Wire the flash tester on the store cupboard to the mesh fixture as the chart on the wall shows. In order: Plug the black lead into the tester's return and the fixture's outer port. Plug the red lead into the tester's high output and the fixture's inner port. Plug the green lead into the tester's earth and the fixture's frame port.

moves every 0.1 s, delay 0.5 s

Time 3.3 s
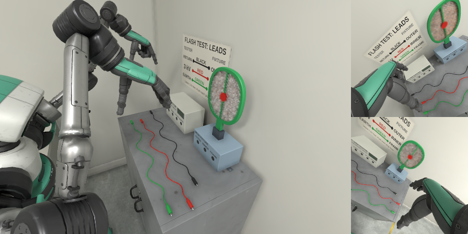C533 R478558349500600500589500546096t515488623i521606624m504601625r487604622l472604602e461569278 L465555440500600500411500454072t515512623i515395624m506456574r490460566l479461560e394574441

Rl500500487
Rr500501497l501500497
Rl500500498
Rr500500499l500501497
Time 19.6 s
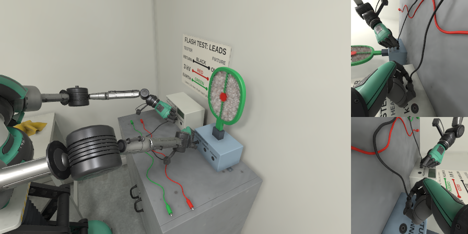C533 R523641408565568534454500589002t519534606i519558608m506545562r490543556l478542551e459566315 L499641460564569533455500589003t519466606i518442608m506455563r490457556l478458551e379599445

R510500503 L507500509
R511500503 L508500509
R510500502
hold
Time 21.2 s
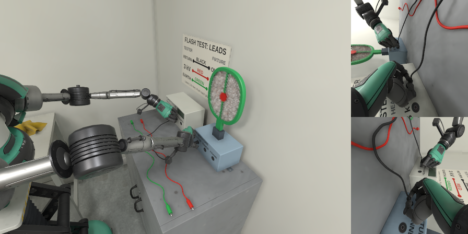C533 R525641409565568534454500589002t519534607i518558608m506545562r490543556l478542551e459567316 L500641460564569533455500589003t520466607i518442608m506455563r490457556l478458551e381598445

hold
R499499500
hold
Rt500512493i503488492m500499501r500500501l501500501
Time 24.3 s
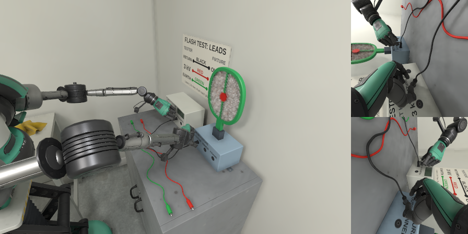C533 R521634404568568527463500593009t518530606i518565608m506544574r490540566l478539559e461557306 L494634460561569539446500584010t518471607i517435608m506457574r490459565l479461559e369594453

R499499476500519500500 L485500504500481500500
R499501476500519499500 L484502504500481500500
R498502476500518499500 L485501504500481500500
R499502476500518500500 L486501504500481501500
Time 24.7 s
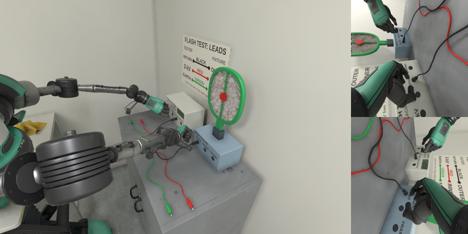C533 R517631392573568509488500599009t518530606i518565608m506544574r490540566l478539559e462557294 L485632460549569554426500567010t518471607i517435608m506457574r490460566l479461559e360590457

R500502477500519500500 L486502504500481501500
R500502477499519500500 L486502505501481500500
R499502477499519500500 L486502505501481500500
R500501477500519500500 L485501505501481500500e505501498
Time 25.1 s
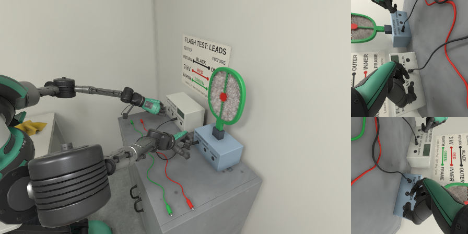C533 R517632381572568489516499599009t518530606i518565608m506544574r490540566l478539559e463558290 L477632463532569565410500544010t518471607i517435608m506457574r490460566l479461559e358593457

R500502477500519500500 L485501504501481501500
R500502476499519500500 L486501505500481501500
R500502475499519500500 L486502505500481501500
R500502475499518500500 L485502506501482501500
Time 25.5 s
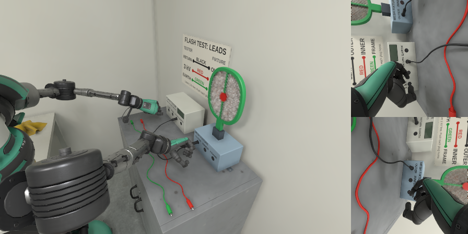C533 R516633370566568469542499591009t518530606i518565608m506544574r490540566l478539559e463558289 L471633465513569571402500518010t518471607i517435608m506457574r490460566l479461559e359596456

R500503474500518500500 L484502506501482500500
R500504473500519500500 L483504506500482500500
R500508472500517500500 L483508506500484501500
R499514471499512500500 L482514506500487501500
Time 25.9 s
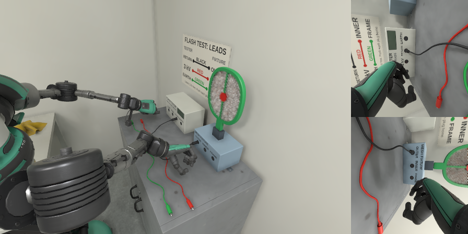C533 R516634360557568454563499577009t518530606i518565608m506544574r490540566l478539559e463558290 L464634467495569572400500493010t518471607i517435608m506457574r490460566l479461559e361596455

R499516474499508500500 L483516505501492501500
R498514481 L487515502
R498510489 L492510501500499500500
R499505495
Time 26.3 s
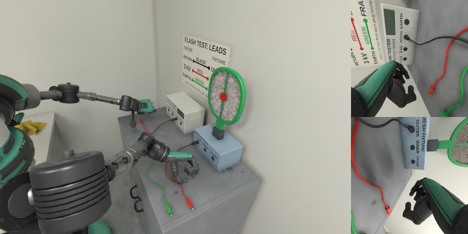C533 R515636347540569439584499555009t518530606i518565608m506544574r490540566l478539559e463560289 L456635470474569568407500464010t518471607i517435608m506457574r490460566l479461559e364599453

L499501500
hold
hold
hold
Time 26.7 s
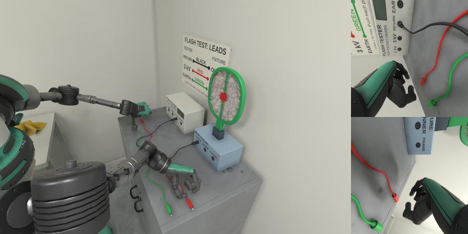C533 R514641337534568435589499546009t518530606i518565608m506544574r490540566l478539559e464562286 L450641471467568565411500455010t518471607i517435608m506457574r490460566l479461559e362601453

R498510503500501500500t500497500i500502500 L500509499500503500500t500502500i500498500
R497520505500502501500 L499518498500505500500
R498522504 L499521499m500500501
R499518503500501500500 L500518499500502500500
R499514501 L500513499
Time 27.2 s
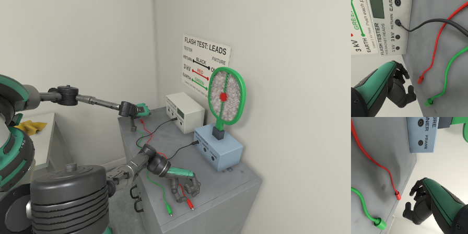C533 R514643336534568435589500546009t518530606i518565608m506544574r490540566l478539559e464563286 L449642471467569565411500454010t518471607i517435608m506457574r490460566l479461559e361601453

R499509500 L499508499e500499500
R500504499 L499504500
R500503499 L500503500
Lt500501500
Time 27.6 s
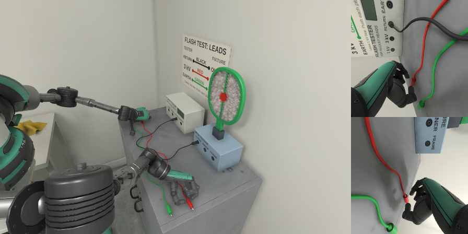C533 R513651338532568434590501544013t518527606i518567608m506544574r490540566l478539559e464568290 L449650471470568567409500459013t518473607i517434608m506457574r490460566l479461559e360604452

Ri500501500
Li500499500
hold
Rt501502501i500498501 L500502500t500498500i500503500
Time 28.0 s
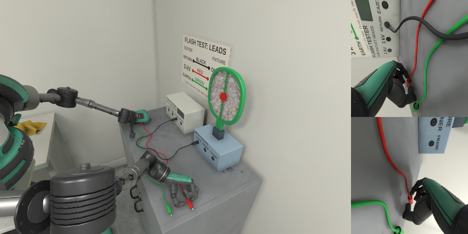C533 R513653338532568434590500544013t517527606i517567608m506544574r490540566l478539559e464569291 L449652471471568567409500459013t517473606i517433608m506457574r490460566l479461559e360603452

Rt501504501i501496501 L500500500t501495500i501505500
R500501499 L500499500
Rt501504500i501495500 Li501505500
Ri501494500 Lt500498500i500505500
hold
Rt500502500i500495500 Lt500498500i501505500
Rt500502500i500495500 Lt500497500i500501500
Rt500502500i500494500 Lt500495497i501506497m500500499r500500499
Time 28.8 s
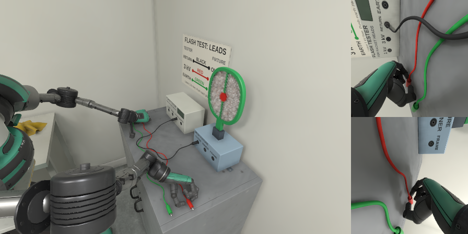C533 R513653338532568435590500544009t517530607i518565608m506544574r490540566l478539559e464569291 L449652471470568567409500459007t518469606i518437608m506457574r490460566l479461559e360603452

Rt500498500i500499499 Lt501487493i502513492m500500497r500500497l500500498
R500502499t501507496i502491495m500500499r500500498l501501499 L501499500t502484490i504517489
R500497500500498500500t502516490i503484489m500500497r500500497l501501498 L501494500500501500500t502488494i503513492m500500497r500500497l501500497
R500490501500496500500t503522487i504480486l501501497 L502487500500503500500t501490495i502511494m500500497r500500497l501499497
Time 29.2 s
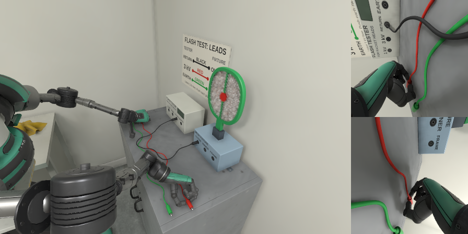C533 R513653338532568435590500544004t517532606i518561608m506544574r490540566l478539559e464569291 L449652471470568567409500459004t518468606i518441608m506457574r490460566l479461559e360603452

R501484504500493500500t503519488i504482487m500500497r500500497 L503484499500507500500m500500497
R500483508500488500500t502516491i502483490m500500497r500500497l500500498 L505483499500512499500m500500497r500500497l500500498
R501483511500485500500t502512494i502487493m500500497l500500498 L507483499500515499500m500500497r500500497l500500498
R502483513500483500500t500510495i502489495m500500497r500500497l500500498 L508484500500516500500t500489494i502512493m500500497l500500498
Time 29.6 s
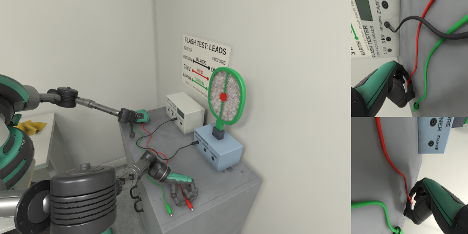C533 R513653338532568434590500544002t517533606i518558607m506544573r490540565l479539559e464568291 L449652471470568567409500460002t518466606i518441608m506457572r490460563l479461557e360603452

R502486515500482500500i501489494m500500497l500501498 L509487499500517500500m500500497r499499498l500499498
R501490516500481500500t501512493i498488492m500500497r500501497l500501498 L511490498499518500500t501487493i503515492m500500497r499499498
R501493518500481501500t502512494i501488492m500500497l500501498e499501489 L511493498499518500500t501484491i503517490l500499499
R501495519500482501500t503511494i502488493m500500497r500501497l500501498e500507488 L511495499500518499500t501482490i504518488m500499498r500499499l500499499
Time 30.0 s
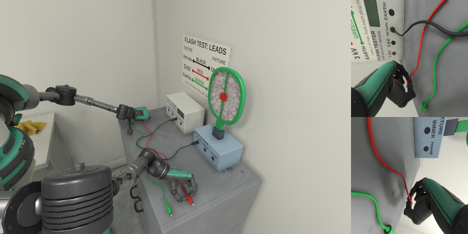C533 R514647341541568440583500556002t518534606i518558608m507544569r490540562l479540556e464563286 L451645471480568570404500472002t518466606i518442608m507457568r491460560l479461555e356600455

R501498519500482500500t503514492i503486491m500501498l500501498e500506489 L511497498500518499500t502480487i504520485e492493503
R501498520500481500500t502516491i503484490r499501498e500506490 L512498498499518500500t503478486i504522483r500498499l500499499e494490503
R501497520501481500500t502519489i504483488m500501499e499507489 L512497499499517500500m500499499
R500501519500481500500t502521487i504481486r499502499e500507493 L511501498499517500500
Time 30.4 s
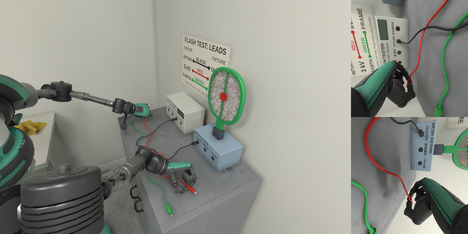C533 R515641348556568453565500576002t517534606i518558608m507544566r490541559l479541553e463560282 L456640470498568573400500497002t518466606i518442608m507457565r490459557l479460552e351596457

R502499519501482500500t503523485i504479484 L512498499500518499500
R501502519500482501500 L511502499499518500500
R503497520500481500500e500502498 L512497500499517499500
R502499519500481500500i505479485e500505497 L511499499499517499500
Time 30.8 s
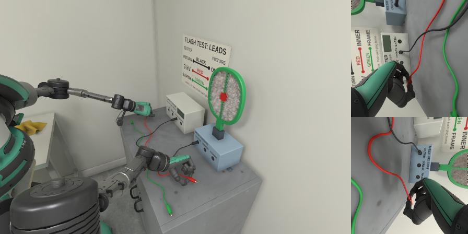C533 R516640358566568469541501591002t518534606i519558608m507545563r490542556l478542551e463564277 L462639469517568571403499524003t518466606i519442608m507456563r490458556l478459551e348593458

R502500518501482500500e501505502 L511499499500518499500
R502498520501482501500e501498508 L512497499500518499500
R502500520500481501500e501494513 L512499500500517500500
R503498520500481500500 L513498501500517500500
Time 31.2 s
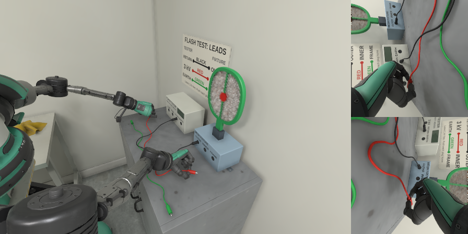C533 R517640367572568488515501599002t518534607i518558608m507545563r490543556l478542551e463564277 L468638469534569564412499548003t520466607i518443608m507455562r490457556l478458551e348590459

R503498520500482500500 L513499500500517500500
R502499518501484500500 L513499499500516500500
R503500516501487500500 L512501500500513500500t500477484i505521484
R505503513500490501500 L511502501500510499500
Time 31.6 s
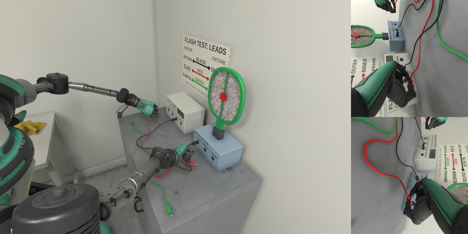C533 R518640376572569508488500599002t519534607i518558608m507545563r490543556l478542551e463564280 L473638468550569553428500569003t520466607i518443608m507455562r490457556l478458551e352586459

R507505511500493501500t501519487i504482488 L511504502500507499500t500479485i505519485
R508506509500495500500t500515490i503486491m500501498r500501499l500501499 L511506503500505500500t499483489i503516489m500500499r500499499l500499499
R508507507t500511493i502490494 L510507504t499488492i503512492m500499499r500499498
R507506506m500500499 L509506504t498490493i502511493m500500499r500499499
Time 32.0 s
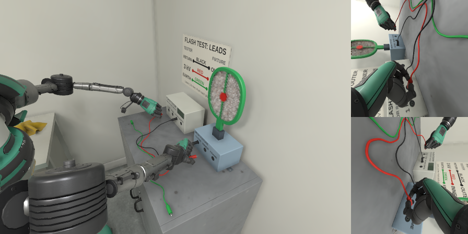C533 R519639385568568527464500593002t519534607i518558608m507545563r490543556l478542551e463561288 L479638467561569540446500584003t520466607i518443608m507455562r490457556l478458551e358590457

R505504503m500500501l500499500 L505504502t499490494
Lm500500501
L500500500
Rr500499501l501500501
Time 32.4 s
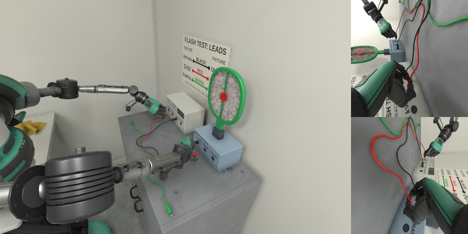C533 R522641390565568533454500589003t519534607i518558608m507546562r490544555l478542550e464563296 L484640468565569533454500589003t519466607i519442608m507455562r490457556l478458551e365594454

hold
R501500500
hold
hold
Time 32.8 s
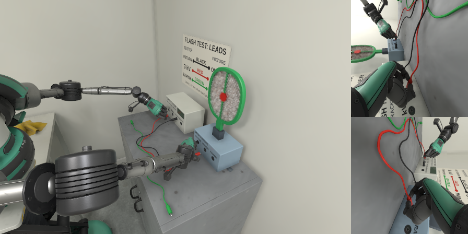C533 R524643391565568533454500589003t519534606i518558608m507546562r490544555l477542550e464565297 L486642469565569533454500589003t518466607i518442608m507455562r490456555l478457550e367595453

R502499503500499500500 L503499501500501500500
R505498505 L506498502
R507497506500499500500 L508498503
R507498506 L508499504500501501500
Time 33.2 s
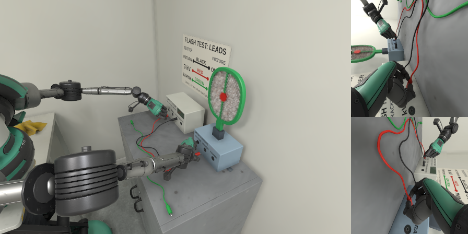C533 R525643391565568533455500589003t519534606i518558608m506546562r490543556l478542551e464565298 L486642469565569533454500589003t518466607i518442608m506454562r490456555l478457550e367595453

R506498505 L507500503
R504499504 L505499502
R503499502 L503499502
R503500502 L503499502
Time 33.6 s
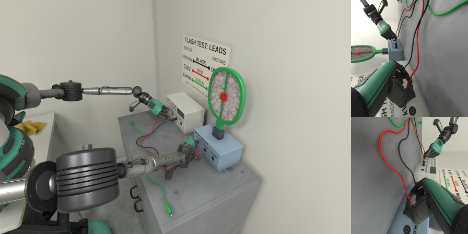C533 R526643392565568534454500589003t519534606i518558608m506546562r490543556l478542551e463565301 L488641469565569533455500589003t518466607i518442608m506454562r490456555l478457550e370595452

R504499501 L503499502
R503499501t499510494 L503499502
R504499501t499512493i502488493m500499501 L504498503
R505499502t500514492i503486491 L504498503t500487493i503513491m500501500r500500501l501501501
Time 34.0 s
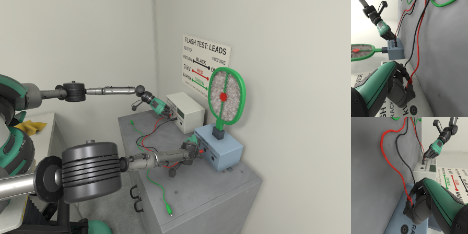C533 R528642394565568534453500588003t519534606i518558608m506546562r490543556l478542551e463566304 L491641471565569532456500590003t518466607i518442608m506454562r490456555l478457550e374595450

Rt500516491i503484490 Lt500485492i503515490
Rt500518489i504482488 Lt501483490i504517488
Rt500520487i504481486 Lt501481488i504519486
Rt501522485i504479484 L502500502t501479487i504521485
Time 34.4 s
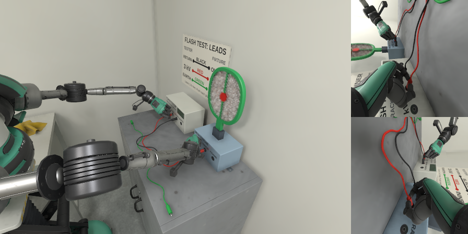C533 R529642395565568534453500588003t519534606i518558608m506546562r490543556l478542551e463567305 L492641471565569532456500590003t518466606i518442608m506454562r490456555l478457550e376595449

Lt501478486i504522484
hold
hold
R505498501 L503501503
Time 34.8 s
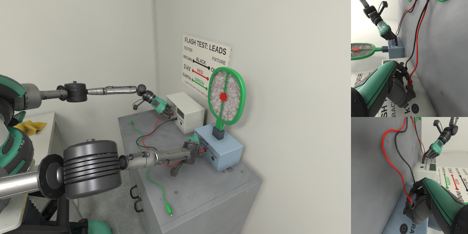C533 R530642395565568534453500588002t519534606i519558608m507545563r490543556l478542551e462567305 L492641472565569532456500590003t518466606i519442608m507455562r490456556l478458551e376594449

R507498501 L505501505
R509498502 L506501506
R510499502 L507501506
R511499503 L508501507
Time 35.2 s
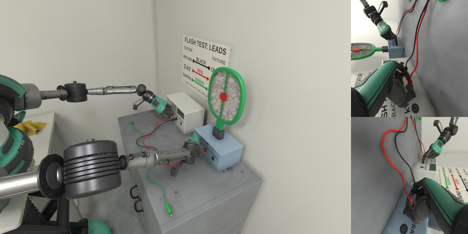C533 R530642395565568534453500588002t519534606i518558608m507545563r490543556l478542551e462567306 L492641472565569532456500590003t518466606i519442608m507455562r490456556l478458551e376594449

R512500503 L508501507
hold
hold
R506500501 L504501504
